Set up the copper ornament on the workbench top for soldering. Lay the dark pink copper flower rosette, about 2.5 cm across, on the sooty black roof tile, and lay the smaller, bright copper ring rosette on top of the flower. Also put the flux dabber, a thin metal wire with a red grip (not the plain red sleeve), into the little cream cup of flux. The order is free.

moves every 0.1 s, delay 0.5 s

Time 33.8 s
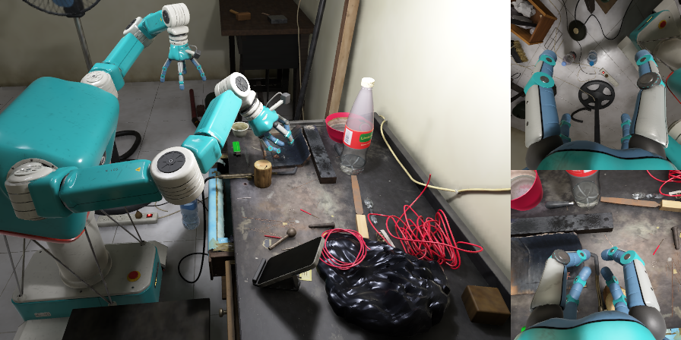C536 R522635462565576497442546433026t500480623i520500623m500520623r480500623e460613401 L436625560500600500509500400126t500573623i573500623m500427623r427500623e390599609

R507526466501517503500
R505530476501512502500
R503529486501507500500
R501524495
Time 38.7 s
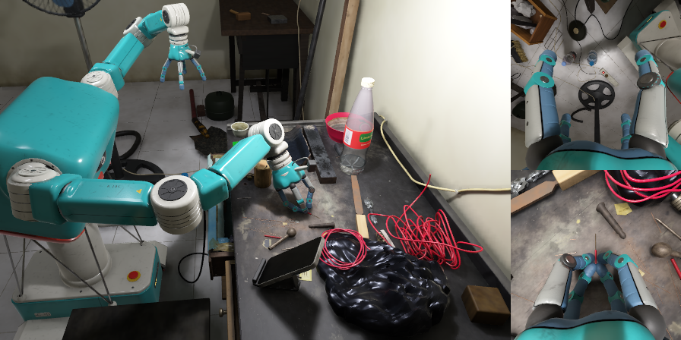C536 R531659425545582465411540479005t500488623i512500623m500507622r493500622e460624390 L435625560500600500509500400126t500573623i573500623m500427623r427500623e390599609

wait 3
Re500496500
Re500488500
Re499482499
Re498480499
R499499499e498480500
Re498480502
Re497479503
Re497481504
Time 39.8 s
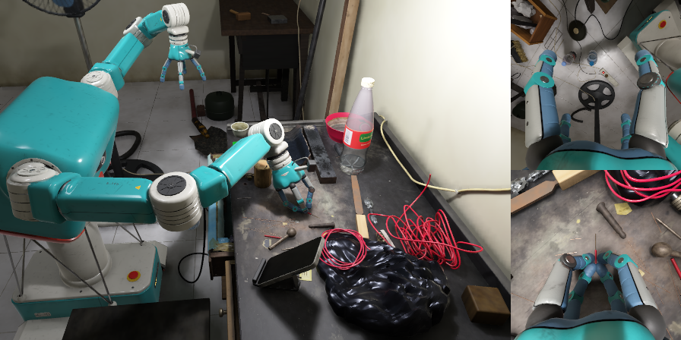C536 R531659425545582465411540479005t500488623i512500623m500507622r493500622e460621390 L435625560500600500509500400126t500573623i573500623m500427623r427500623e390599609

hold
R500498499
R500496499
R499494500499500500500
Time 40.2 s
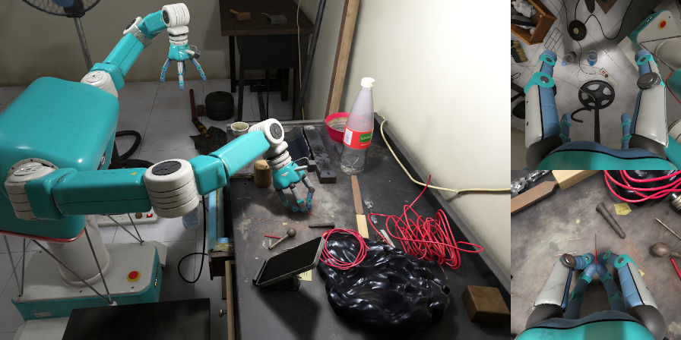C536 R531659425545582465411540479005t500488623i512500623m500507622r493500622e459613390 L435625560500600500509500400126t500573623i573500623m500427623r427500623e390599609

R499485500
R499476501
R497463505501498500500
R493453511501495500500
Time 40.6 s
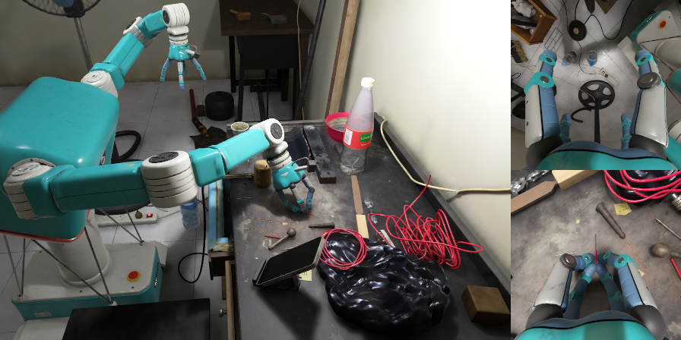C536 R531659425545582465411540479005t500488623i512500623m500507622r493500622e458608391 L435625560500600500509500400126t500573623i573500623m500427623r427500623e390599609

R488453520500491501500
R483460529500486502500
R478470538501483502500e494482507
R476480541501481502500e495486507
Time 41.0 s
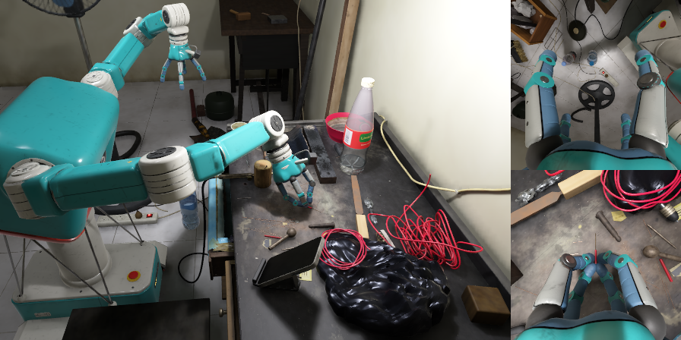C536 R531652425545582465411540478005t500488623i512500623m500507622r493500622e457605391 L435625560500600500509500400126t500573623i573500623m500427623r427500623e390599609

R476489542501480503500
R476494543501480503500
R475497544501480503500
R475498544501479503500
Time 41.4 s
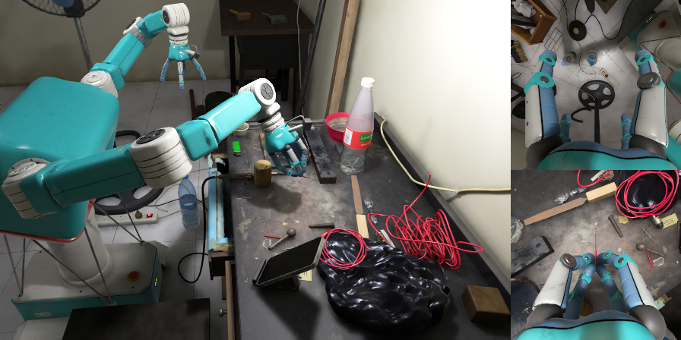C536 R526634435549583474415538465005t500488623i512500623m500507622r493500622e455597393 L436625560500600500509500400126t500573623i573500623m500427623r427500623e390599609

R475499544500479504500
R476499543500480504500
R476499545500479503500
R476498544500479503500
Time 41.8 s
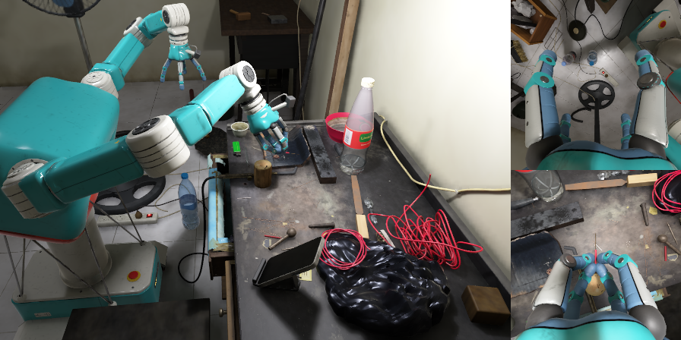C536 R516630454551586490427536442005t500488623i512500623m500507622r493500622e454592397 L435625560500600500509500400126t500573623i573500623m500427623r427500623e390600609

R475499544499480503500
R476499544499480503500
R476499544499479503500
R476499544499479502500
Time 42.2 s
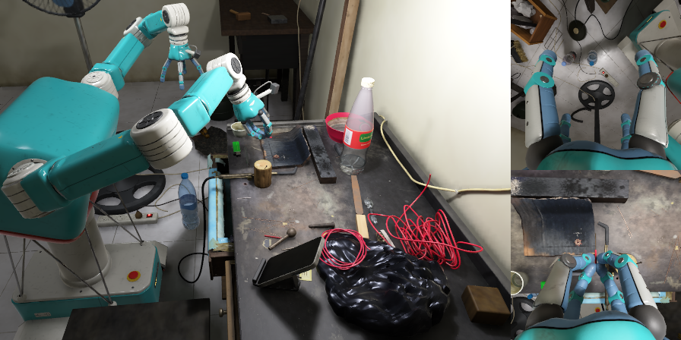C536 R506630473547588505446533423005t500488623i512500623m500507622r493500622e454593404 L435625560500600500509500400126t500573623i573500623m500427623r427500623e390600609

R477501542499480502500
R478502540499482502500
R482504533499485502500
R485505527499487501500
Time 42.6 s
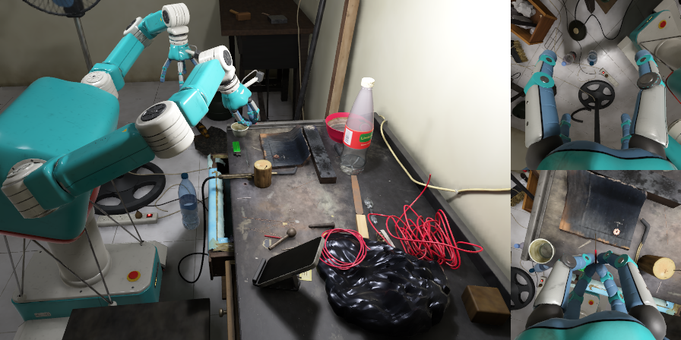C536 R496631493539590517471530409005t500488623i512500623m500507622r493500622e453594415 L435625560500600500509500400126t500573623i573500623m500427623r427500623e390600609

R490506518499491500500
R493507511499495500500
R496506505500497500500
R499502501500499500500
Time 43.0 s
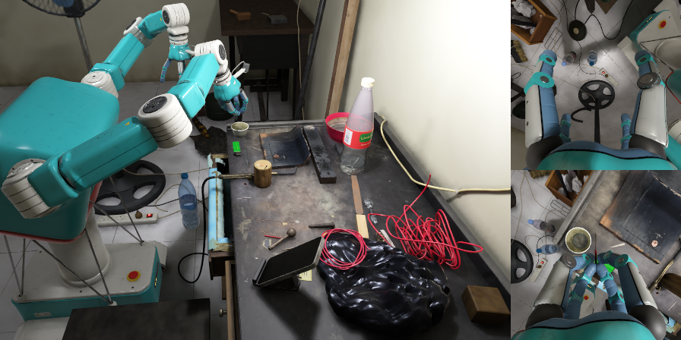C536 R486632511530592525496528404005t500488623i512500623m500507622r493500622e450596428 L436625560500600500509500400126t500573623i573500623m500427623r427500623e390600609

R500499500
hold
hold
Re498494499
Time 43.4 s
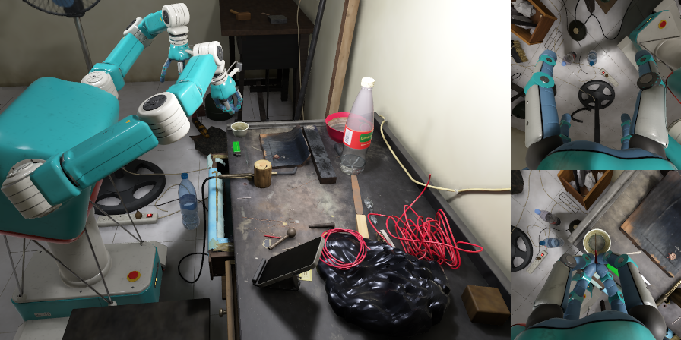C536 R482635518526593527507526404005t500488623i512500623m500507622r493500622e448598435 L435625560500600500509500400126t500573623i573500623m500427623r427500623e390600609

hold
Re496489499
R500502500
R501507500500500501500
